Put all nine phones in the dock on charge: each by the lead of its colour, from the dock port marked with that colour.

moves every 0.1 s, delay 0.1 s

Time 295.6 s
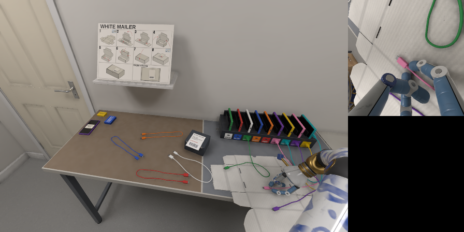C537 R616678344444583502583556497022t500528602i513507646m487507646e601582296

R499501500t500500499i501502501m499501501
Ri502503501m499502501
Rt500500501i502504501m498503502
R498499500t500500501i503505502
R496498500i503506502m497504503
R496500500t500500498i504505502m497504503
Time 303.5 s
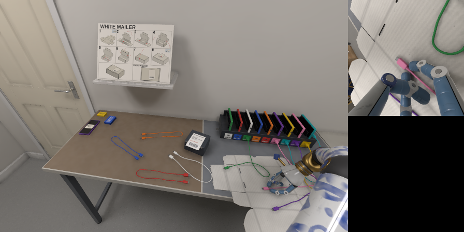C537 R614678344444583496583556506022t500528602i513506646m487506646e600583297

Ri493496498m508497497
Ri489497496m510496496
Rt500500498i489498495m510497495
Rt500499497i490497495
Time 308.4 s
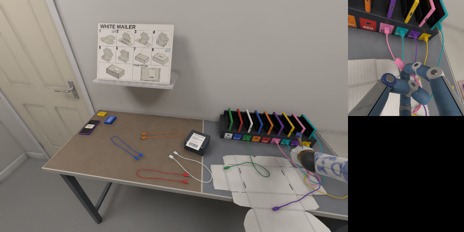C537 R656653377554553565578497437011t500528601i506501643m492502643e607571271

R516498515511512488500
R516498515511512488500
R517499515511512489500
R517499516511512489500
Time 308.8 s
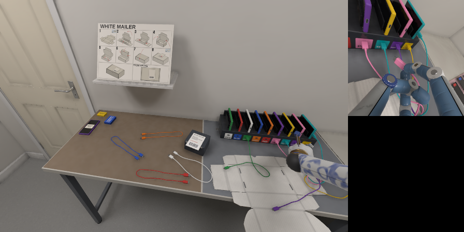C537 R663652382571535561567496426011t500528601i505501643m492502643e613583277

R517499515511512488500
R517501515510512488500
R517503515510512489500
R516504515510511489500
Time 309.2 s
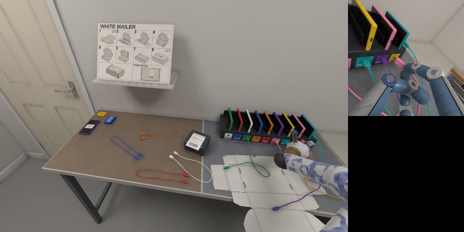C537 R672651389586512550550500414011t500528601i505501643m492502643e613596289

R515505516509511489500
R512505518506508492500
R508505519504504495500
R504504516
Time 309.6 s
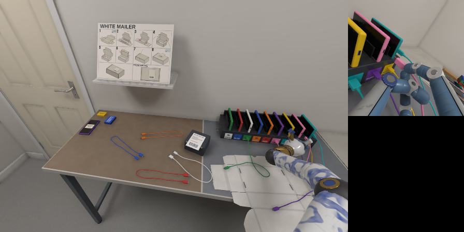C537 R677653395591499542542503409011t500527601i505501643m492502643e609610300

R502503512
R500501506500500500500
R500500502
hold
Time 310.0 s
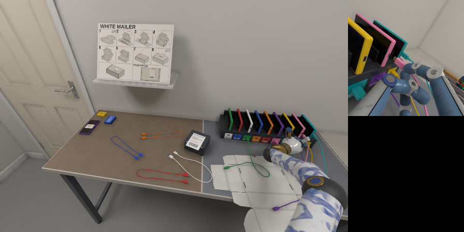C537 R677654398591499541541503409011t500528601i505501643m492502643e607613303

hold
R501501508497501500500
R503502515496502500500
R503503513497502500500
R505503505
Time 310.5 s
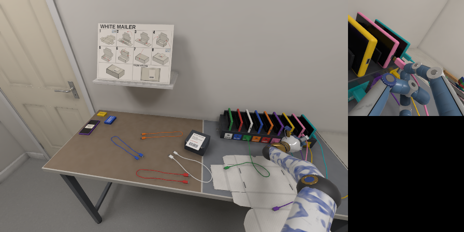C537 R678654402592500540540500408011t500528601i505501643m492502643e604617307

R506503501
R505502501
R502501502
R500500502
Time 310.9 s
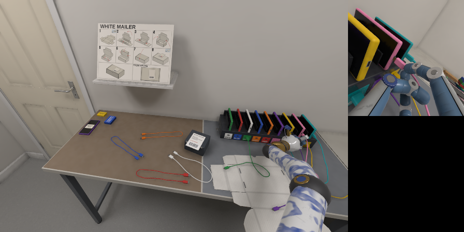C537 R680655403592500539539499408011t500528601i505502643m492503643e603619308

R498500505
R498500507
R499500506
hold
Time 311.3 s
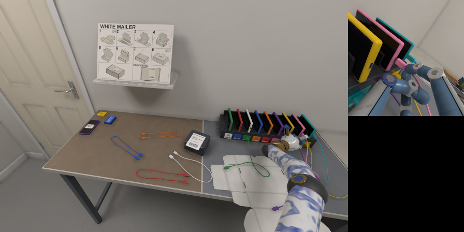C537 R680655405592500539539499408014t500528601i506505644m492506644e602620310

hold
hold
R500499503500492500500
R501499502500484500500
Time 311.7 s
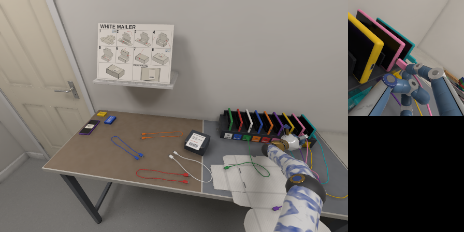C537 R680655405592500540540499408014t500527601i505505644m492506644e604619308

R502499500500481500500
R501499500500481500500
R501499501500481500500e518491474
R501500501500482500500
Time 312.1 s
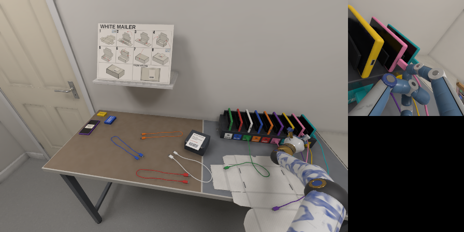C537 R680655405579500562562499421014t500528601i505506644m492507644e612613298

R501500503500488500500
hold
Rt500501501
hold
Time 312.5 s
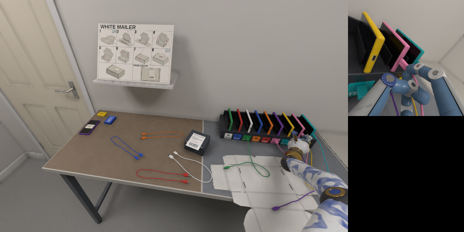C537 R680655405570500571571499430014t500528601i505506644m492506644e614612295

Rt500500498
hold
hold
R498500505
R497500506
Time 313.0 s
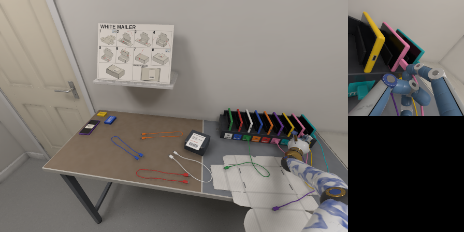C537 R680655405570500571571499430015t500528599i505506644m492506644e614612295

R498500509
R499500512
R498500512
Rt500500503
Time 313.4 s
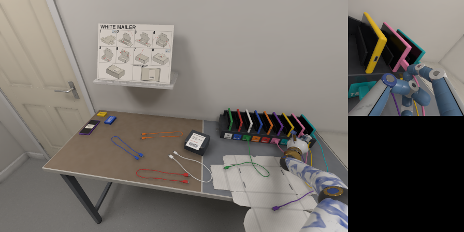C537 R679655406570500571571499430017t500528599i506508644m491508644e614613296

R499500507t500500502
R499500502t500500499
hold
R500500503i490494494
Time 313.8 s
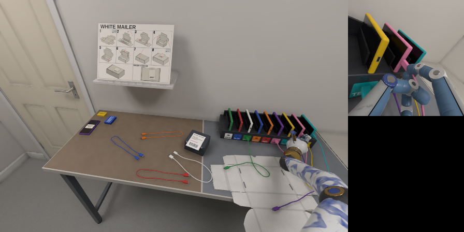C537 R679655405570500571571499430016t500528599i506506644m490507645e614612295

Ri491495495m508496496
hold
Rt500500501i506503500m496502500
Rt500500502m494503500
Ri506503499m494503499
R500499500t500500502i506503499m493503499
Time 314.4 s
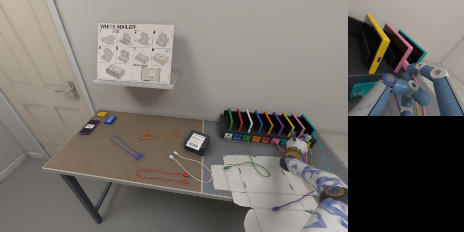C537 R679656406570500572572499430023t500528600i511509644m486509644e614612295

Ri504502500m499500500
Rt500500498i502500502m501499502
Ri499498502m504497501
Ri498497502m503498502
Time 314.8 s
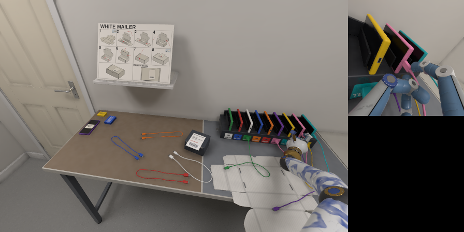C537 R678655406569500572572499431026t500528600i515510644m485510645e614612295

Ri499498502
Rm500499501
Rt500500501m500499501
Rm500499501
Rt500500502m500499501
Rt500500502
R496500500t500500502m501498499
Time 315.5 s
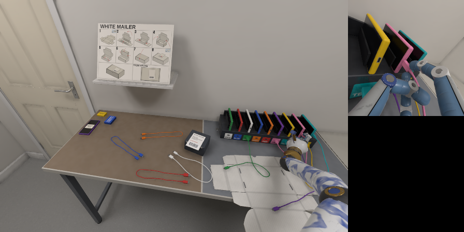C537 R678655406569500572572499431024t500528600i514508647m486508647e614612295

R491500498m502499498
R485499494
R481498489501501501500m500501500
R486491481502502505500
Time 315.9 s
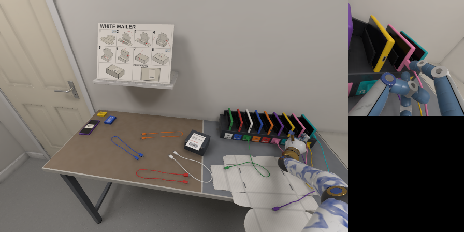C537 R674655404570500572572499430022t500528602i514508647m488506646e614608293

R494484475503504509500
R503475469504506512500
R509472468505507515500
R513478469506507517500
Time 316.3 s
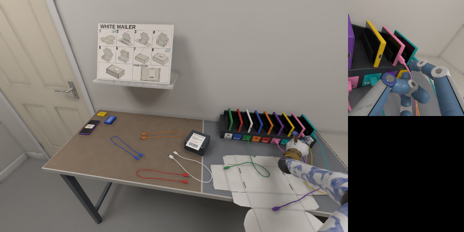C537 R672648392574507567566513426023t500528602i514508647m487507646e616595282

R514488472506508517500
R514496475505508517500
R514501477505508517500
R515503477506508517500
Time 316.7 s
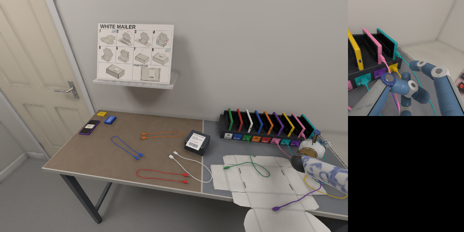C537 R678644381577521560551534421023t500528602i514508647m487507646e617588274

R515504477506508517500e503495483
R515504477505508517500e502495483
R515503477505508517500
R515503477506508517500
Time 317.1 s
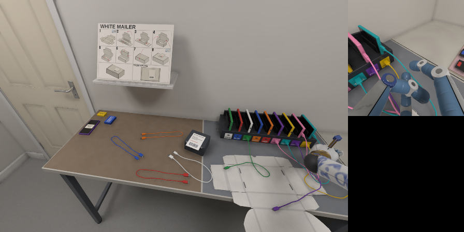C537 R685646370577536553531551420023t500528602i514508647m487507646e618585267

R515503477506508517500
R515504477505508517500
R515503477505508517500
R515503476505508517500
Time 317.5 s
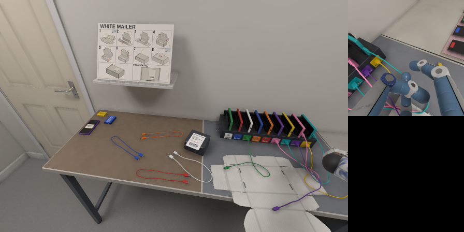C537 R692648359571552547504564423023t500528602i514508647m487507646e617582262

R515504476505508517500
R516504476506508517500
R516504477506508517500e507509485
R515505478506507516500
